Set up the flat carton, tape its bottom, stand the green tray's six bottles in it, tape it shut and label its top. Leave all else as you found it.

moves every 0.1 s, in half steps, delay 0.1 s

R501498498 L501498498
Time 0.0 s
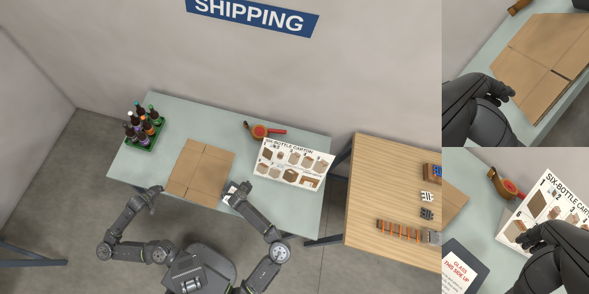C566 R531851338500600500551500586081t513490603i518589604m503590605r489590602l476588586e568809259 L411869334500600500449499414081t513510603i518411604m503410605r489410602l476412586e357859263

R499496497 L501496498
R499490497e499492502 L501490498e500492500
R500482496e500484500 L499480497e500482500
R502470497e500472500 L499470497e500470500
R502460497e500462500 L500460496e500460500
R501448498e499452502 L502450497e500452500
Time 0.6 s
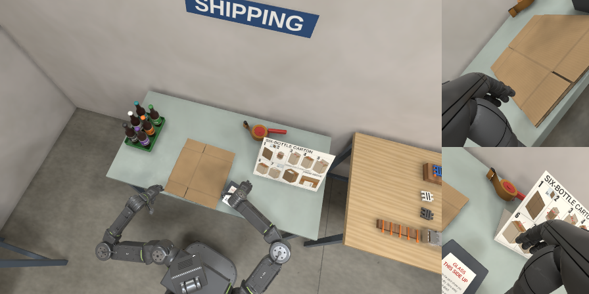C566 R531848338500600500551500586081t513490603i518589604m503590605r489590602l476588586e568807259 L411866334500600499449499414081t513510603i518411604m503410605r489410602l476412586e357857263

R501440498e499442502 L501438498e501444503
R499430497e497436501 L501430498e500436504
R500428496e498434499 L499426497e499436506
R500430496e498438499 L500430496e500438504
R502436497e498440499 L500436496e500440504
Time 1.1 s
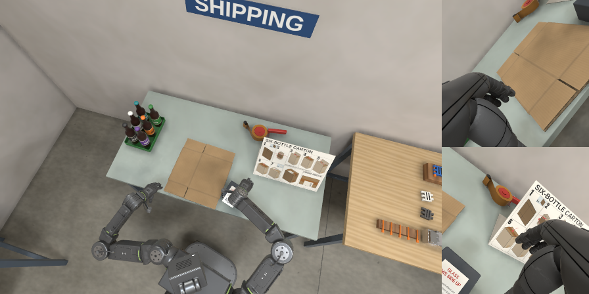C566 R531836338500600500551500586081t513490603i518589604m503590605r489590602l476588586e568797259 L411854334500600500449500414081t513510603i518411604m503410605r489410602l476412586e357846263

R501442498e499444502 L502442497e501444503
R501442498e499444502 L501442498e501442503
R501444498e499444502 L501442498e500444500
R501440498e499442502 L501440498e500442500
R500438496e499440502 L502438497e500440500
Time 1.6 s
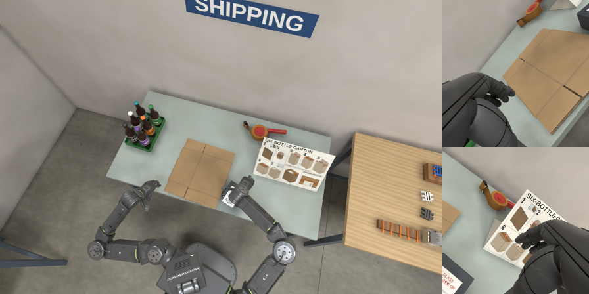C566 R531826339500600500551500586081t513490603i518589604m503590605r489590602l476588586e568785259 L411844334500600500449499414081t513510603i518411604m503410605r489410602l476412586e357835264

R500438496e499440502 L500438496e500438500
R500440496e499442502 L500440496e500440500
R501442498e499444502 L499442497e500442500
R501440498e499442502 L501440498e499440502
R501440498e499442502 L501440498e500440500
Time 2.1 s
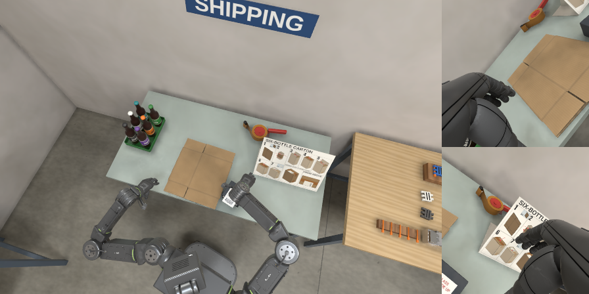C566 R531814338500600500551500586081t513490603i518589604m503590605r489590602l476588586e568774259 L411832334500600500449499414081t513510603i518411604m503410605r489410602l476412586e357824264

R500438496e500440500 L501436498e499438502
R500440496e500440500 L500438496e500440500
R500438496e500440500 L500438496e499440502
R502440497e499442502 L500440496e500442500
R501440498e499442502 L501440498e499442502
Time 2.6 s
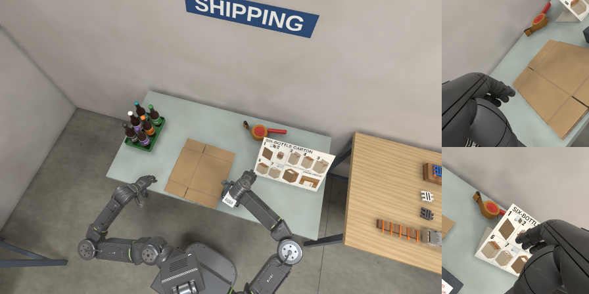C566 R531803338500600500551500586081t513490603i518589604m503590605r489590602l476588586e568763259 L411821334500600500449499414081t513510603i518411604m503410605r489410602l476412586e357813264

R501440498e499442502 L501440498e501440503
R501440498e499442502 L501440498e499440502
R500440496e499442502 L502440497e500442500
R500440496e500440500 L500440496e500440500
R500440496e500440500 L500438496e500440500
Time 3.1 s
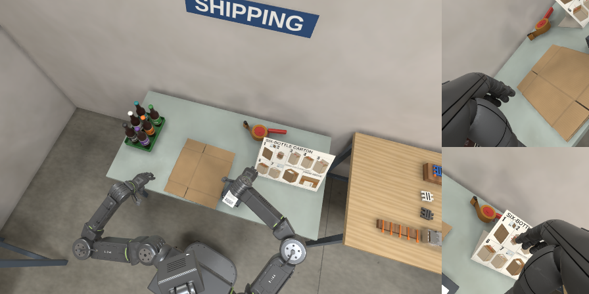C566 R531791339500600500551500586081t513490603i518589604m503590605r489590602l476588586e568752259 L411810334500600500449499414081t513510603i518411604m503410605r489410602l476412586e357801264

R502438497e499440502 L500438496e500440500
R502438497e499440502 L501438498e499440502
R502440497e499442502 L501440498e500440500
R500442496e499442502 L501442498e500440500
R500450496e501446503 L500448496e500442496
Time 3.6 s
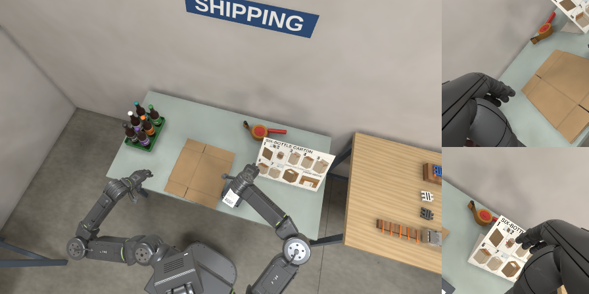C566 R531780339500600500551500586081t513490603i518589604m503590605r489590602l476588586e568740259 L411798334500600500449499414081t513510603i518411604m503410605r489410602l476412586e357790264

R500458496e501452503 L500458496e500450493
R500468496e501466503 L500468496e500462496
Re499478502
hold
R501494498
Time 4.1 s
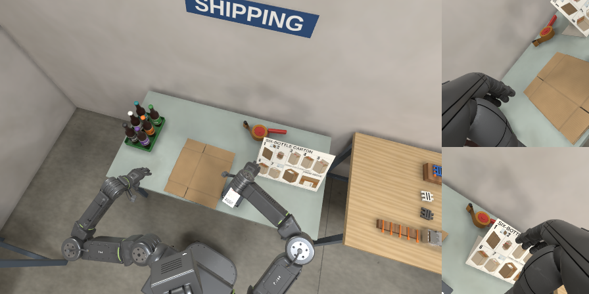C566 R531774338500600500551500586081t513490603i518589604m503590605r489590602l476588586e568732259 L411792334500600499449499414081t513510603i518411604m503410605r489410602l476412586e357781263

hold
hold
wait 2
B500501505
B501504516
B502509530
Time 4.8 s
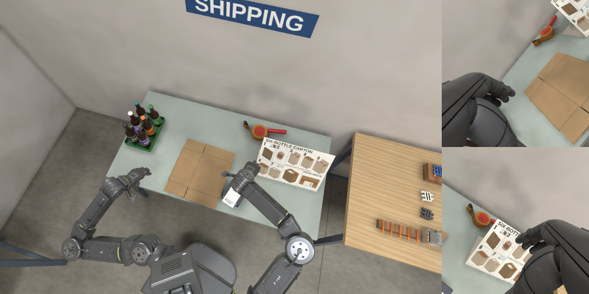C566 R530773339500600500550500586081t513490603i518589604m503590605r489590602l476588586e568731260 L410791334500600500450499414081t513510603i518411604m503410605r489410602l476412586e356781262

B502513544
B502517556
B502520566
L498498496 B503522573
B503522577
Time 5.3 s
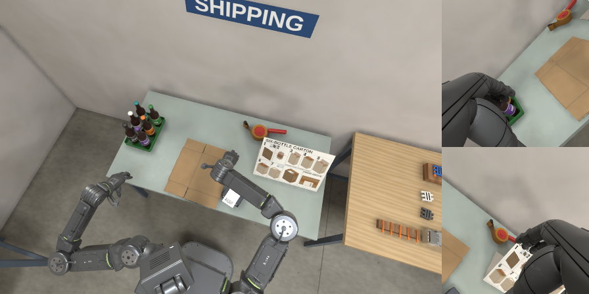C566 R504773352500600500535500594081t513490603i518589604m503590605r489590602l476588586e554731280 L387792327500600499464499407081t513510603i518411604m503410605r489410602l476412586e345781248

B502522578
B502522575
B502520570
B503518562
B502515551
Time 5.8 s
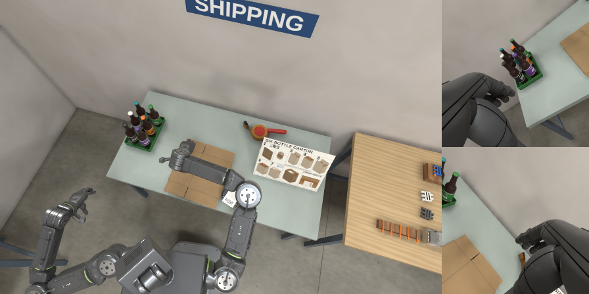C566 R457773363500600500509500600081t513490603i518589604m503590605r489590602l476588586e525731306 L351792308500600499490499400081t513510603i518411604m503410605r489410602l476412586e332781220

B502511537
B501506523
hold
hold
hold
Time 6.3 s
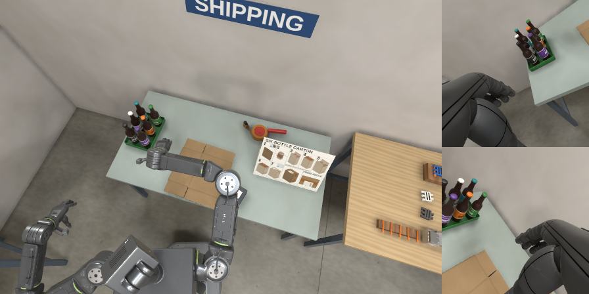C566 R436773363500600500497500600081t513490603i518589604m503590605r489590602l476588586e510731316 L337792296500600499502499400081t513510603i518411604m503410605r489410602l476412586e328781207

hold
hold
hold
hold
hold
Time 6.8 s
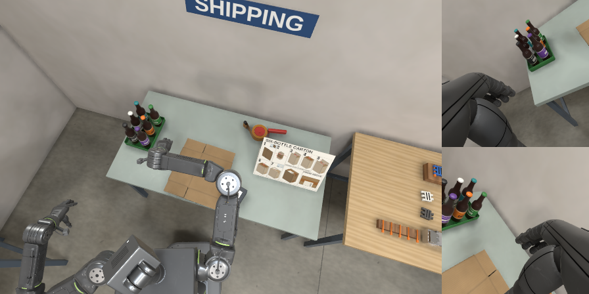C566 R436773363500600500498500600081t513490603i518589604m503590605r489590602l476588586e510731316 L337792297500600499502499400081t513510603i518411604m503410605r489410602l476412586e329781207

hold
Lt508496502i500497499m500499500
Lt533475500i501490495m500490498r500496499l500499500
Lt549449488i503477486m500480495r498486494l498496498
Lt540430470i504473480m500469486r497481490l494492494
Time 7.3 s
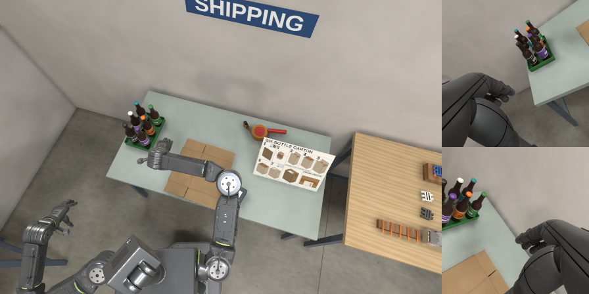C566 R437773363500600500498500600081t513490603i518589604m503590605r489590602l476588586e510731316 L337791297500600499502499400081t518508604i518409604m503410605r489410602l476412586e329781207

Lt505426460m500472484r497479487l491486488
Lt486449470i502490491m500486490l492487488
Lt481474485i501496495m500493492r498488490
Lt490493497i501497497r499493493
Lt494497499i500500499l499499498
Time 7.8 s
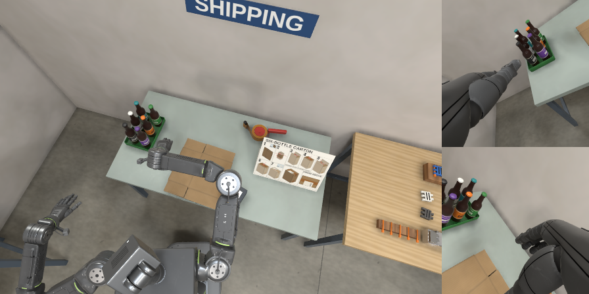C566 R437773363500600500498500600081t513490603i518589604m503590605r489590602l476588586e510731316 L337791297500600499502499400025t552416564i522383585m503375589r486383587l467398573e329781207

R502502497499502506500e504498498 L505506499502502497500i501497496
R505508496495506516500e515494495 L511514502502502492500i500498498m501500500r500501500l500500499
R508516495489514531500e528494491 L517530506504504486500i500497497r500498497l500500499
R511524497483520544500e543510495 L524544510503508479500i500499499m500500501l500500499
R513528498478526552500 L529552513504510474500i500499498l500500499
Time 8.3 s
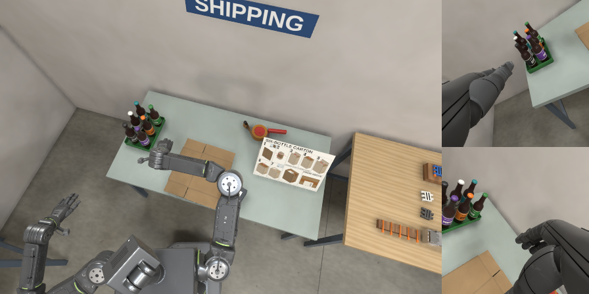C566 R436774363494600498500502600081t513490603i518589604m503590605r489590602l476588586e512731315 L338793297503600500501500400025t546413563i522380582m504372585r486382587l467399574e329782207

R514530499473528556500 L530558516503510472500
R514530499470530557500 L532558517504508470500i500499498l499497496e512538503
R513530498469530556500 L532558517504506470500i500499499e515546507
R513528498467532555500 L534558518505506468500i500498498m500500499e516550512
R513526498466532552500 L535556519503506467500e516552516
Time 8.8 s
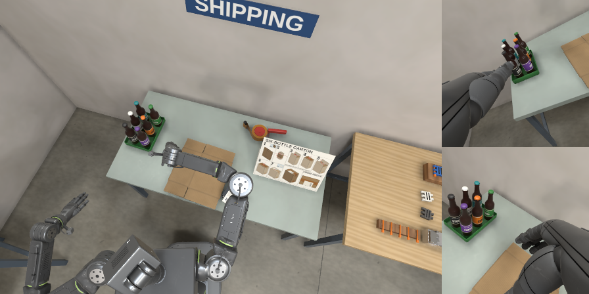C566 R437780363459590486514522597081t513490603i518589604m503590605r489590602l476588586e522738315 L344804300521598502496503400024t546413563i522381583m503372586r486381585l467400575e331787206

R514524499466532552500 L536556522503506467500i500498498e513548517
R516524500465532551500 L537556524502506469500m500499500l500498497
R518524501463532550500 L538554525502506469500
R517524503461534549500 L538554525501504468500
R515526502459534548500 L540554526501504468500
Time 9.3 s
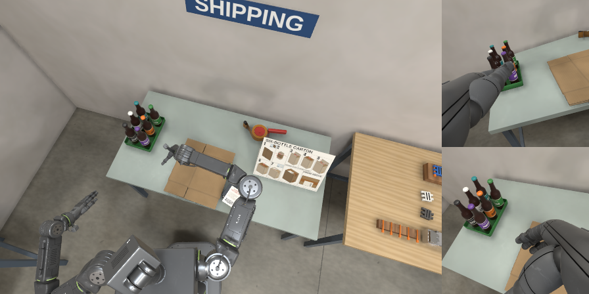C566 R438784363428566480521549585081t513490603i518589604m503590605r489590602l476588586e531748314 L351815305542591502492506400026t546413563i522379581m503370585r486381585l467399574e333795209

R515524502458534547500 L542554527498504468500m500500499
R515524502459534545500 L544554529498504468500m500501500
R517524503457534544500 L545552530495504469500
R517524503457534544500 L548548529494504471500
R517524503455534543500 L548546529495504474500m500499500
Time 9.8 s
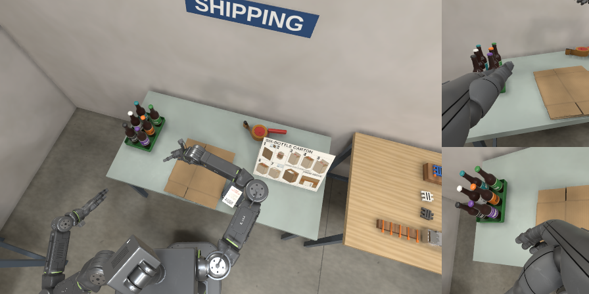C566 R440788364408536485519576563081t513490603i518589604m503590605r489590602l476588586e538758312 L359825311560580499491506401025t546413563i522379581m503372586r486381585l467399574e333800214

R516522505455534543500 L548542529494504475500
R516522505455534540500 L549540527493504477500r500501500
R516522505455534540500e518536485 L549536527492504479500m500500499r500498497
R516522505455534540500 L550534525492504481500
R516524505453534539500 L551534524491506483500m500499498
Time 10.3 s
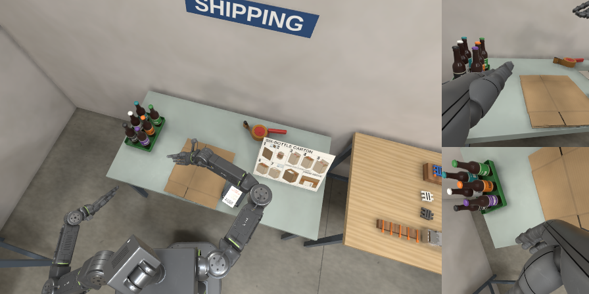C566 R442791366400509498508593537081t513490603i518589604m503590605r489590602l476588586e543767309 L368833316572569494488504401026t546413563i522379581m503371585r486382587l467398574e333804222

R516524505453534539500 L551534524491506483500m500499498
R517524506451534538500 L556532524489506484500
R515524507451532538500 L560532524489508484500
R515524507451532538500 L565532523488510486500l500501500
R516524508451532538500 L570532523487510487500
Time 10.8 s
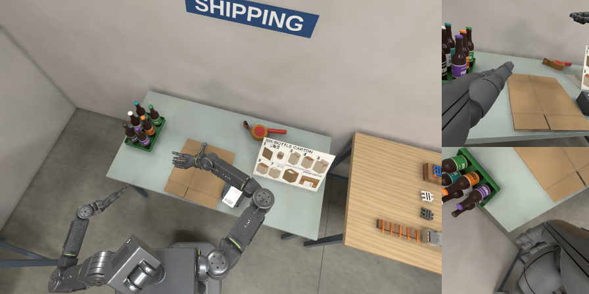C566 R445795368403487522488599507081t513490603i518589604m503590605r489590602l476588586e546774306 L378839321579560487485499401025t546413563i522379581m503373588r486381586l467398573e335809230

R516526508451534538500 L573530523486512489500
R515526507451534538500 L575528519485512491500l499497496
R515526507452534537500 L576526518485514493500
R515526507452534537500 L578524514486514496500
R516526508451534536500 L579524512485516498500
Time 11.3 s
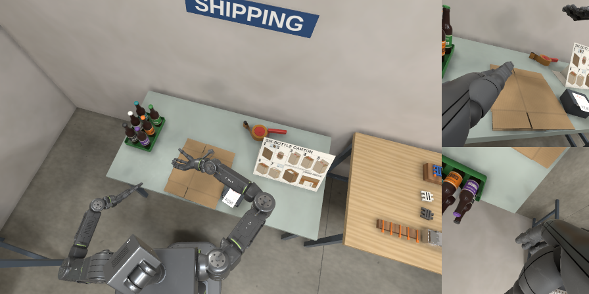C566 R448800371418475551459589479081t513490603i518589604m503590605r489590602l476588586e548780303 L392846326582550474476490404025t546413563i522379581m503373588r486381585l467399575e339816241

R515528507451532536500 L578522510486516501500l500498497
R513522506461526530500 L564516506489514503500
R508514502 L540510503493508503500
L519504500
hold
